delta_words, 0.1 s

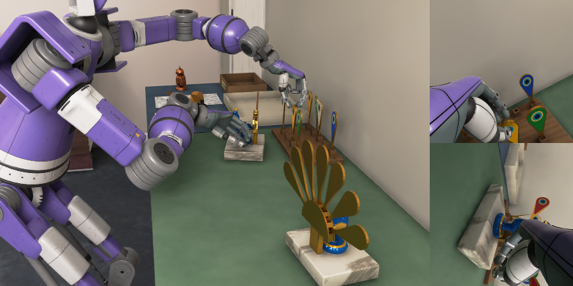R 74 491 1267, 75 54 -37, 45 -2 89, 4, tips 15 37 124, 21 56 126, 4 56 125, -12 57 122. L 233 396 1343, 8 97 -22, -99 6 -12, 13, tips 15 -33 124, 24 -60 125, 6 -61 125, -10 -40 66. Base. Camera 1371, -1 36 93, 100 2 0

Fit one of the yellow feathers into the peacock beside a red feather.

R right 0 close 1t500500500i500500500m500501500 L down 15 near 1 tipaway 0 close 8t500496500i500505500m500505500r500500500 B500500500
